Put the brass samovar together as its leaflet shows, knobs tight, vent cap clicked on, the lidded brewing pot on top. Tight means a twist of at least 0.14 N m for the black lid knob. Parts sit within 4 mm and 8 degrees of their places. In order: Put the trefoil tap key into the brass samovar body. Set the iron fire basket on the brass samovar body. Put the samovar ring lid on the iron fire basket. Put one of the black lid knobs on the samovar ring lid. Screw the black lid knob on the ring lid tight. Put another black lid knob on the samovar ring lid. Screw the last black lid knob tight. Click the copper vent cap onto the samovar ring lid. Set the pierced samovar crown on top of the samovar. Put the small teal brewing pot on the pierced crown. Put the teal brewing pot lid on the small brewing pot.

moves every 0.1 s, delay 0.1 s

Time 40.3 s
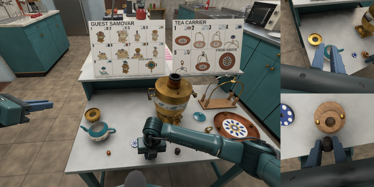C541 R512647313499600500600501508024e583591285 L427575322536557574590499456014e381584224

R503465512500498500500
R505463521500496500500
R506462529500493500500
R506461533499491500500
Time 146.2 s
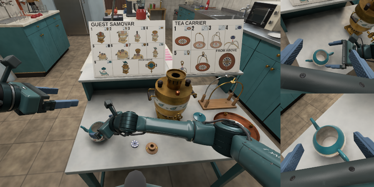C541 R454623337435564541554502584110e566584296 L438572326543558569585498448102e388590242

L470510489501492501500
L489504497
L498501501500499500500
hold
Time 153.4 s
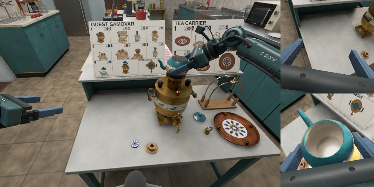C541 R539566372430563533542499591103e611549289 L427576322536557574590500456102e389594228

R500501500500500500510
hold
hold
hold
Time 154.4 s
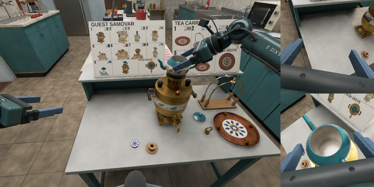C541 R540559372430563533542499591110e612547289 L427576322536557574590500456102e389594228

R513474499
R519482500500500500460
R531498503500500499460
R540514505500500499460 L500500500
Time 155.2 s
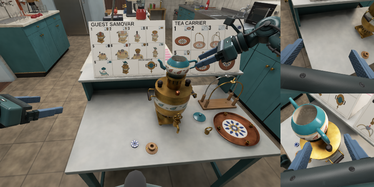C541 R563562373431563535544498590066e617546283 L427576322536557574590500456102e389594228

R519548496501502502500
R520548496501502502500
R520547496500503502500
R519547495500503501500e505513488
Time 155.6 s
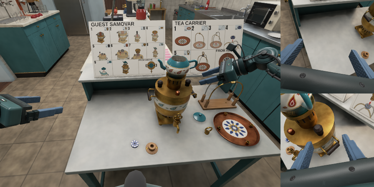C541 R572583372431561538547498588064e621554276 L427576322536557574590500456102e389594228

R520549495501503501500e503514491
R520547496501503501500e500516492
R520548496501503502500e497519495
R520547496501503502500e495520497
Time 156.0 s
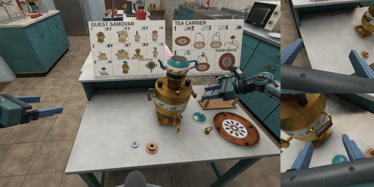C541 R580603370431559542552499586064e623561272 L427576322536557574590500456102e389594228

R519547496500503501500e493519499
R520547496501503501500
R519547496501502501500
R518545496500502501500
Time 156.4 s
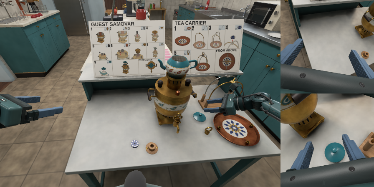C541 R589624369431556546555499583064e620570272 L427576322536557574590500456102e389594228

R511527497500502501500
R504509499
hold
R500500500
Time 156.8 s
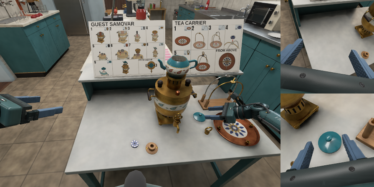C541 R593634368431555548557500582064e615576274 L427576322536557574590500456102e389594228

R499502500500500500480
R495507504
R491513508499500500500
R488516509
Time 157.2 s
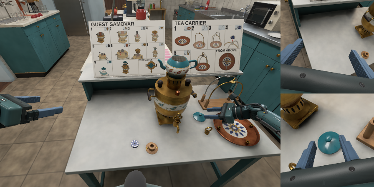C541 R591636370431555548557500582046e613576275 L427576322536557574590500456102e389594228

R489516508
R492512506
R494508504
R496504503
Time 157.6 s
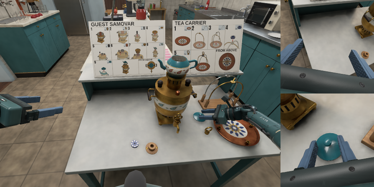C541 R587642372431555547557501582044e605579281 L427576322536557574590500456102e389594228

hold
hold
R501500500500500500465
hold
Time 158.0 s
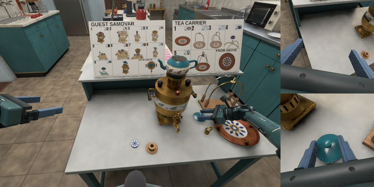C541 R587642373431555547557500582044e604580282 L427576322536557574590500456102e389594228

hold
R499500500
hold
hold
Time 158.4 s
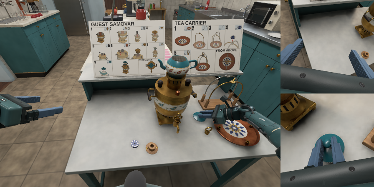C541 R586642373431555547557500582017e604580282 L427576322536557574590500456102e389594228

hold
hold
R501488500
R500474500
R499462500500501500500
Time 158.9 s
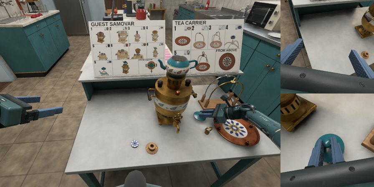C541 R587639373431556547557500582016e606579281 L427576322536557574590500456102e389594228

R498457499
R498452499
R497449499500501501500
R496448499
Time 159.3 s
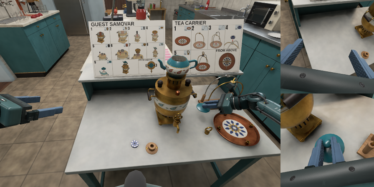C541 R586620372432556548558500582017e617571274 L427576322536557574590500456102e389594228

R496448500501501500500
R497448500500501500500
R497448499500502500500
R497449499
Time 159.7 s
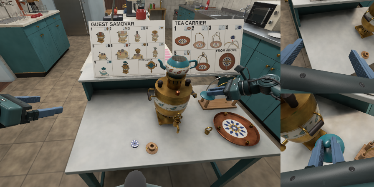C541 R585597372433556549559500580017e624561270 L427576322536557574590500456102e389594228

R496447500e506479498
R496448500500501501500e505478499
R497447500e503482500
R497448499500501500500
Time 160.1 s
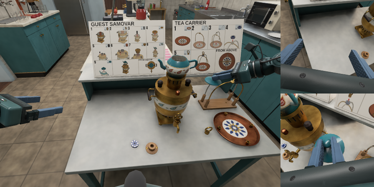C541 R583575371434556550561500579017e627552268 L427576322536557574590500456102e389594228

R495449499500502500500
R492453500500502500500
R487458501500502500500
R478468503500502500500
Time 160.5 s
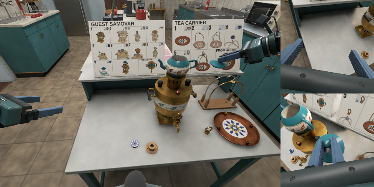C541 R580553370436556552563500578017e627546270 L427575322536557574590500456102e389594229

R470477504500503500500
R461487505500503500500
R455493505501504500500
R451498505501504500500
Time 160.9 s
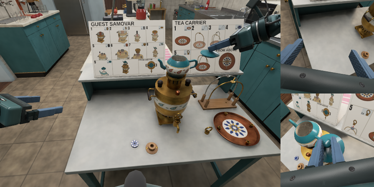C541 R566545372438557554566500575016e624542275 L427575322536557574590500456102e389594228

R453500505500504500500
R470500503e492495511
R489500501
hold
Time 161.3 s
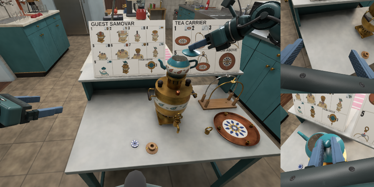C541 R551545373441557557570500572017e620541281 L427576322536557574590500456102e389594228

hold
hold
hold
R489501499
R477503498
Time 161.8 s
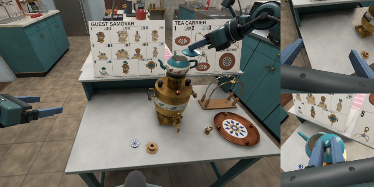C541 R551545373441557557570500572017e620541281 L427576322536557574590500456102e389594228

R473504498500501499500
R478504499
R487505499499500500500
R495506499
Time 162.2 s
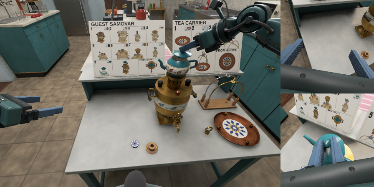C541 R541546372442558558570499571017e617541284 L427576322536557574590500456102e389594228

R499505500
R500502500
hold
hold
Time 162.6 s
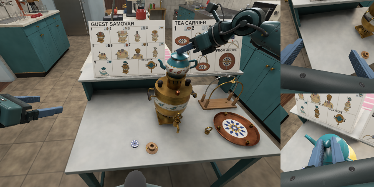C541 R540548372442558557570500571017e616541285 L427575322536557574590500456102e389594228

R501501500
R501502500
R500504500
R500504500
R500504500
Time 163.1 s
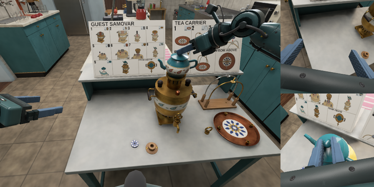C541 R540550372442558557570500571017e617542285 L427575322536557574590500456102e389594228

R500504500
R500503500
hold
hold
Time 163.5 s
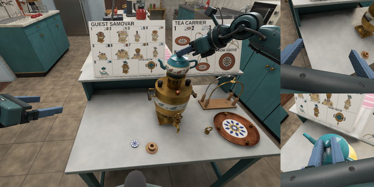C541 R540551372442558557570500571017e617542284 L427575322536557574590500456102e389594228

R500501500500500500515
hold
hold
hold
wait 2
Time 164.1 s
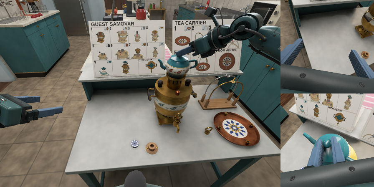C541 R540551372442558557570500571023e617542284 L427576322536557574590500456102e389594228

hold
hold
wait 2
R504489496
R508478492
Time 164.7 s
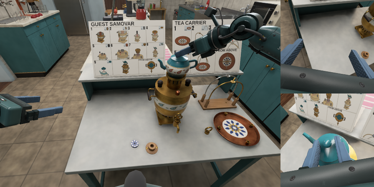C541 R540551372442558557570500571032e617542284 L427576322536557574590500456102e389594228

R513476489
R518483488499500501540
R528494486499500502540
R537502482499500503540
